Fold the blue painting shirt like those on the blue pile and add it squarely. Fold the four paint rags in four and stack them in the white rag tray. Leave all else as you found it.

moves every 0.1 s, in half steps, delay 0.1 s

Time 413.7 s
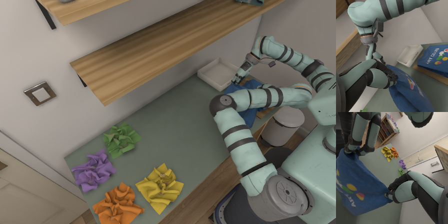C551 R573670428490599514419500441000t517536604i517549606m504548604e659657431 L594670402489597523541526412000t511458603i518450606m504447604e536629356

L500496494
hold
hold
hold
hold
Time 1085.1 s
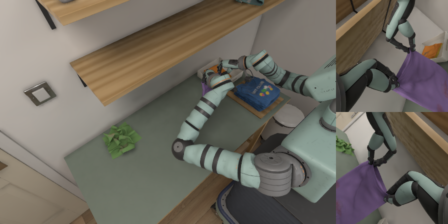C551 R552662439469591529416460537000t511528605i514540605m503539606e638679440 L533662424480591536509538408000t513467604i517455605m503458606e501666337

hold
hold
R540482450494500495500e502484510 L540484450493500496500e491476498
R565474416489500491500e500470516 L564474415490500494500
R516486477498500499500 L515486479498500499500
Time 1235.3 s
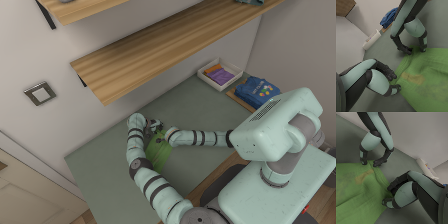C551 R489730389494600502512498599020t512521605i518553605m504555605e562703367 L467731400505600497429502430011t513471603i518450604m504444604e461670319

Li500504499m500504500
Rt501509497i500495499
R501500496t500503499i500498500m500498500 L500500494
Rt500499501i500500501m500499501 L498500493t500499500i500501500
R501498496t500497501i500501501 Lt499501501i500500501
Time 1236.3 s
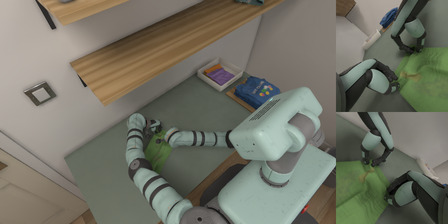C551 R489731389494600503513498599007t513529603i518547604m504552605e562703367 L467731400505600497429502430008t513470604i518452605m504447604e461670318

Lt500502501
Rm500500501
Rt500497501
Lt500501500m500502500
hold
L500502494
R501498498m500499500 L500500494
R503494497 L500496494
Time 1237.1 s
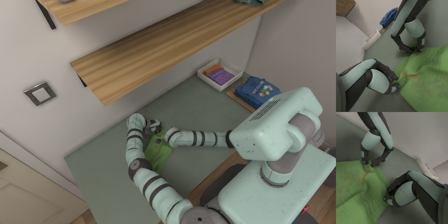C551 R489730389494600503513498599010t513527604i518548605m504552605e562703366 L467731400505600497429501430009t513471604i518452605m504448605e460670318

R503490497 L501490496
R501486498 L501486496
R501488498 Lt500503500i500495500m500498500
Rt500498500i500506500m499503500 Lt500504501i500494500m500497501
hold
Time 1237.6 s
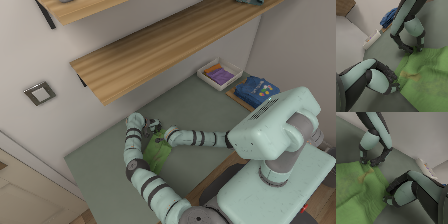C551 R489729388494600503513498599012t513526604i518549605m504551605e562704365 L466729399505600496429501430013t513474604i518448605m504447605e459669317

Rm500503500 Lt500502500i500498500
Lm500499500
hold
L504496498
hold
hold
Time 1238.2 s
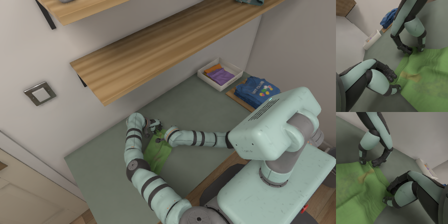C551 R489729388494600503513498599017t513524604i518554605m504554605e562704366 L466729400505600496429501430017t513476604i518446605m504446606e459669317

hold
R501492498t500494500i500506500m500506500 L503490497t500506500i500494500m500495500
R501486496498500499500t500488500i500512500m500512500 L502484494t500511500i500489500m500489500
R499486492e492492504 L499484492500500503500t500511500i500489500m500489500
R496488489497500500500i500507500e492490506 L498486490
R498490490e492492506 L498490490t500504500
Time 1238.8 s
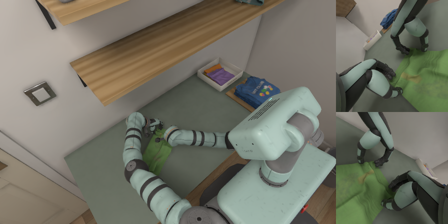C551 R488727387495600502513499599038t513514604i518565605m504565605e560703365 L466727399504600496429500430037t513485604i518436605m504435606e457668315

R499492492e495494506 L499492492
Li500499500
hold
hold
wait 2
R503502500t500502500i500499500 L501500498t500498500i500501500m500501500
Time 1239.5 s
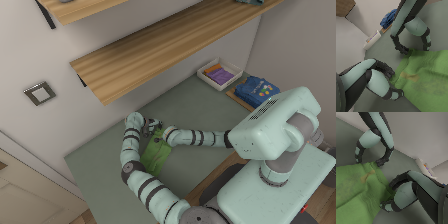C551 R488726386495600501513500599041t513513604i518566605m504566605e560702365 L466726398504600496429500430042t513488604i518433605m504434606e456668314

R503506500501500498500t500507500i500496500m500498500 L501504498503500500500t500493499i500504499m500503499
R502508501504500498500t500502500i500498500 L504510498t500498500i500502500m500503500
R502510501506500500500t500505500i500497500 L504512498504500498500t500495500i500503500m500502500
R503512503504500498500t501511498i500492499m500495499 L506512500505498497500t501489498i500508499m500504499
R503514503504500498500t500499500i500499500m500499500 L504512501t500498500i500502500m500501500
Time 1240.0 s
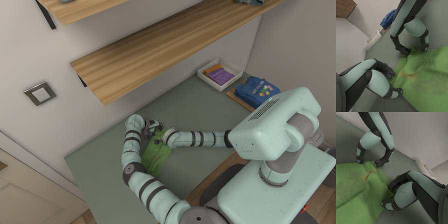C551 R488729387496600504513497599030t513519604i518562605m504564605e560702366 L466729398506600499429504430031t513481604i518438605m504437605e456670314

R502510501 L503510500503500497500t500503500i500499500
R503506500503500500500 L504506498
Rt499493501i500502500 Lt500506501m500499500
Rt499492501 Lt500506501i500499500
Rt498491501 Lt500506501m500498500
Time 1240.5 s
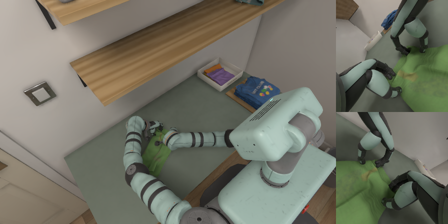C551 R488730387496600506513494599030t514520603i518563605m504563605e560702367 L467731399507600501429505430031t512481604i518437605m504437605e458671314

Rt498490501 Lt501507501m500499500
Rt498496501i500497500m500498500 L500504497t500502501i500502500m500502500
Rt499500501i500495500m500495500 Lt500498501i500504500m500505500
Rt499501501
Rt499501501i500495500m500495500 Lt500497500i500504500m500505500
Rt499501501i500496500m500495500 Lt500497500i500504500m500505500
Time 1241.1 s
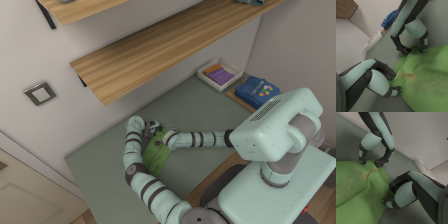C551 R488730387496600506513494599023t513522604i518558605m504559605e560702367 L466730398507600500429505430025t512479604i518441605m504442605e458671315

Rt499499501i500499500m500498500 Li500504500
Rt500505499i500495499m500498499 Lt501495499m500501499
Rt501514496i499490497m500496498 Lt501486497i499508498m500504499
Rt501519494i499487496m500494498 Lt502479494i499511496m500506498
hold
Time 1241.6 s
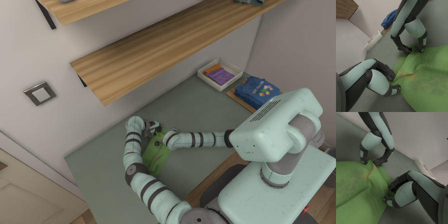C551 R488731387497600506513494599006t514532602i517548603m504553604e560702367 L466731398507600500429505430007t513468602i517450603m504447604e458672315

Rm500496499 Li500506498m500505499
Rt500505499i500496499m500498500 Lt500497499i500503500m500502500
R501500498t500501500i500498500m500499501 Lt500501501i500501501m500501501
Rt500499501i500499501 Lt500503501i500500501
Rt499497501i500500501 Li500499501
Lt499503502
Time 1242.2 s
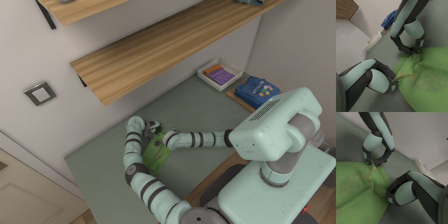C551 R488731387497600507513494599004t513532602i517548604m504551604e560702367 L467731399507600501429506430004t514467603i517451604m504449604e458672314

Rt499497501i501501500m500500501 Lt499504502i500498501
Rt499496502 Lm500500501
Ri500502501
Rt500496502 Lm500501501
Rt500497501i500499500 Lt499502500
Rt500503499i500495499m500498500 Lt500497499i500503499m500503499
Rt501508497i500492497m500496499 Lt501491497i500507498m500505499
Rt501511496i499491497m500495499 Lt501488496i500509497m500505498
hold
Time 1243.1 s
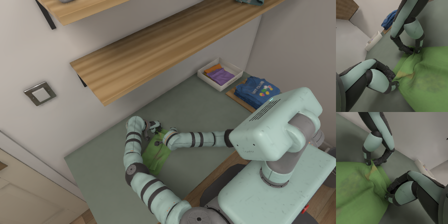C551 R488731387497600507513494599002t513533603i518547604m504550605e560702367 L467731399507600501429506430001t514466603i517453604m504451604e458672314

Lm500505498
Ri500492497m500495498
Rt501511496
Rm500494498
hold
hold
Ri499491497
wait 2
R503498497t501512496 L498498496
R501494496 L500492494
R500486494 L500484494t500490496m500504499
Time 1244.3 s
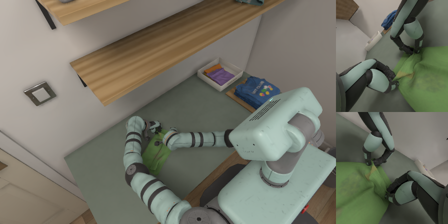C551 R488731387497600506513494599000t513534603i517546605m504546604e560702367 L466731398507600501429505430001t514465603i518453604m504452604e457671314

R501478493t501512495i499490496m500496499 L499476492i499508497
R501472493e493492502 L499472492
R499470492e491490505 L501472493
R500474494e490492502 L501472493m500504499
R500478494e492492501 L501476493
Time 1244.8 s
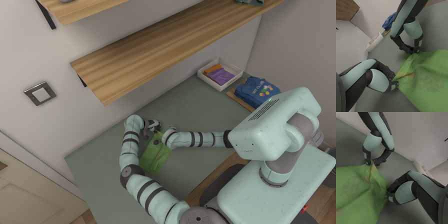C551 R487725386497600506512494599000t513534603i517546605m503546604e558701365 L466725397507600501429505430000t513465603i517453604m504453604e453669311

R501480496i500490496e495492503 L500480494t501489496
R501484496e496492505 L501484496
Li500509497
L501496498m500504498
hold
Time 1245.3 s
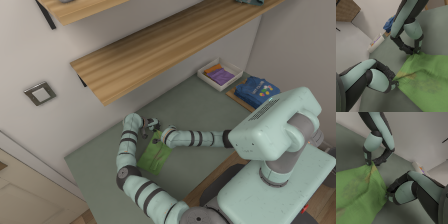C551 R487721385497600506513494599000t513534603i517546605m503546604e557700365 L465721396507600500429505430000t514465603i517453605m504453605e452667310

Lt501488495
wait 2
R503500497 L501500498
R500504497e498492514 L500504500
R497508497e497490516 L502506501
R495510496499502502500e495490512 L502510501
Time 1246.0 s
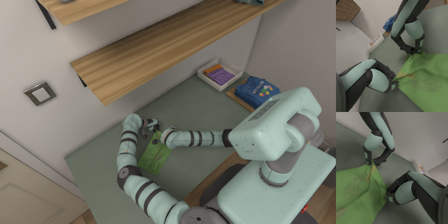C551 R486723385497600507513494599000t513534603i517546605m503546604e557699367 L465723396507600500429505430000t514465603i517453605m504454604e453668311

R495514493 L499512502
R494514495 L499514502
R492514494497500500500 L499514502
R492516494 L499514502
R494514495 L499514502
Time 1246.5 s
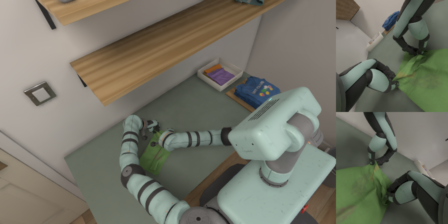C551 R484728383497600505514496599000t513534603i517546605m503546604e555698368 L464728397507600500429505430000t514465603i517453605m504454604e455670313

R494512495 L500512503
R495508496499502502500 L499508502
R498504496 L500504500
hold
hold
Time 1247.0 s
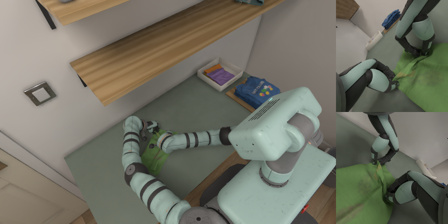C551 R482730382496600504515496599000t513535603i517546605m503545604e554697367 L463730398507600501429505430000t514466603i517453605m504454604e457671314

R503500500
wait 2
Ri500490496
Rt501504498i501497498m500503500
Rt500489501i501510500m500514501
Rt500478501i501519500m500517501
Rt500476502i500521501m500516501
Rt499476501i500513501m500512501
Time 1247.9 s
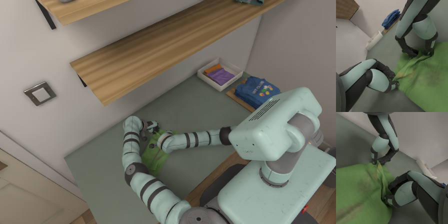C551 R482730383496600504515496599026t514523604i518562605m503561605e554697368 L463730398507600501429505430000t514466603i517453605m504454604e457671314

Rt499480500i500505500m500506500
Rt499482500
hold
Rt498488499
Rt499500500i500497500m500499500
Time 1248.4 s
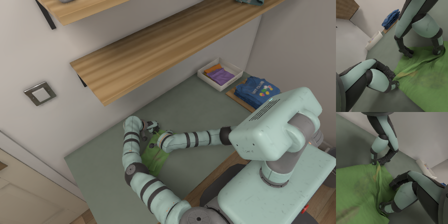C551 R482730383496600504515497599046t514509604i518567605m503567605e554697368 L463730398507600501429505430000t514466603i517453605m504454604e457671314

Rt499509500i500493500m500497500
Rt500516499i499490499m500495499
Rt500517498i499491498m500495499
Rt500510499m500495500
R503500503t499503500i500498500m500496500
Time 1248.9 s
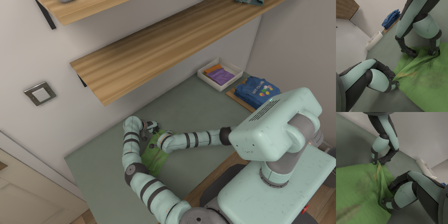C551 R482731382496600504515497599022t514524603i517556604m503561604e554697368 L463730398507600501429505430000t514466603i517453605m504454604e457671314

R503498505t499498501
R503498505m500498500
R505498507t499498501
R505500507m500499501
R505500507t499499500
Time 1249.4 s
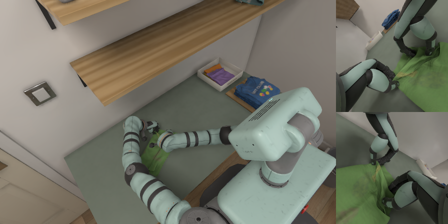C551 R482730384496600504514497599024t513521604i517556604m503558605e555696369 L463730398507600501429505430000t514466603i517453605m504454604e457671314

R504500508m500499500
R504500508i500501501
R504500508t500501500
R504500508
R505500507
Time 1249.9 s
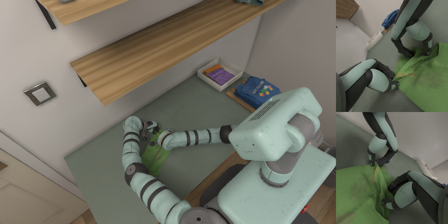C551 R483730386496600504514497599026t513518604i517557605m503557605e555696370 L463730398507600501429505430000t514466603i517453605m504454604e457671314

R505500507t500502500
R504500508
R504500508
hold
hold
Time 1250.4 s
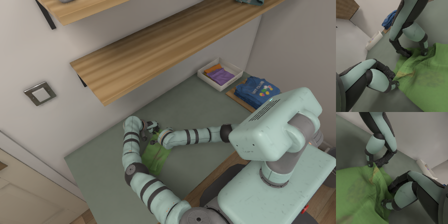C551 R483730387496600504514497599027t513517605i517557605m503557605e555696371 L463730398507600501429505430000t514466603i517453605m504454604e457671314

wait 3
R503500503t500502500
R506500505i501502500m500502501
R508500506500498500500t500501500i501503500m500503501
R508500509i500503500m500503500
R511500512498500499500i500502500
R511500512t499503500
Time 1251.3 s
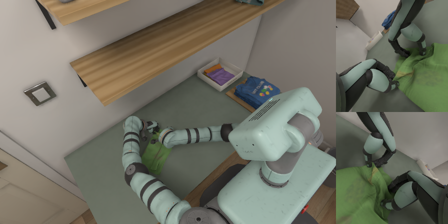C551 R484730389496600503514497599031t513516605i518560605m503560605e557696372 L463730398507600501429505430000t514466603i517453605m504454604e457671314

R509500511499498502500
R511500509e509494518
R509500508t498504499e506494515
R506500505
hold
